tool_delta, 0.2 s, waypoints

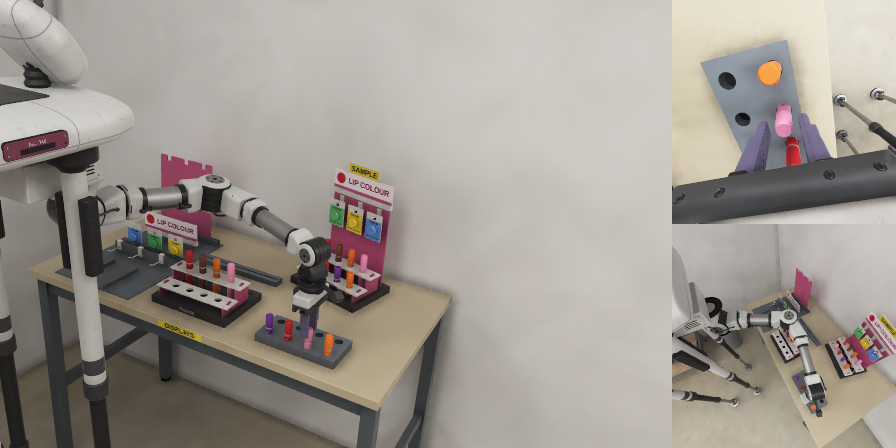R 2 875 1370, 0 100 0, -45 0 -90, 36. Base. Camera 948, 3 39 92, 100 -8 0

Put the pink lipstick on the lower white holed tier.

R500500510499499500464 B499500500
